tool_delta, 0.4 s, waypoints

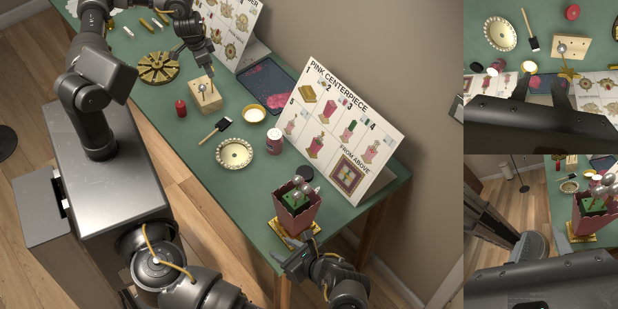R 54 1294 594, -55 57 62, 75 0 66, 45. L -153 1299 1244, 20 98 4, -28 1 96, 40. Base. Camera 1565, -5 82 57, 100 6 0

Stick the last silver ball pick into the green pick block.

R500500500 L545543501495499482500 B500500500
